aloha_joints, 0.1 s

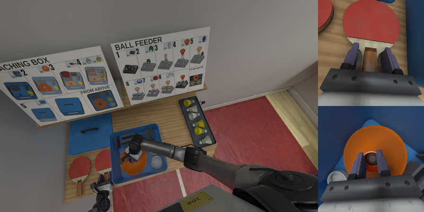R joints 14 -4 -57 70 48 -74 98, 260 156 902, -41 47 -78, 77 63 -2, 26. L joints -5 50 -75 79 -81 -49 -36, 230 362 824, 84 -8 -53, -9 -100 0, 52. Torso joints 618. Base. Head -21 67. Camera 215 -21 1743, 37 -14 -92, -35 -94 0
[-0.082, 0.872, -1.309, 1.384, -1.418, -0.862, -0.632, 0.55, 0.240, -0.068, -0.997, 1.225, 0.843, -1.293, 1.707, 0.27, 0.618, 0.000, 0.000, 0.000, -0.359, 1.162]

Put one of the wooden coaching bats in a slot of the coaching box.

[-0.082, 0.871, -1.308, 1.384, -1.418, -0.862, -0.632, 0.12, 0.242, -0.079, -0.995, 1.178, 0.843, -1.267, 1.680, 0.30, 0.618, 0.000, 0.000, 0.000, -0.359, 1.162]
